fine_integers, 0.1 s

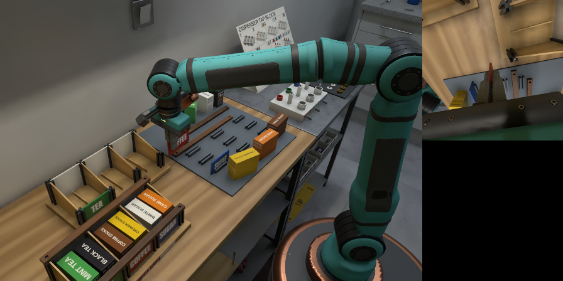R 595 322 134, 0 -8 -100, 100 4 0, 3. Camera 20 881 780, 48 -62 -62, -77 -64 5
59507,32193,13430,21386,22220,-798,309

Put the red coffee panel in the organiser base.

61349,40272,14066,21234,22258,-974,9
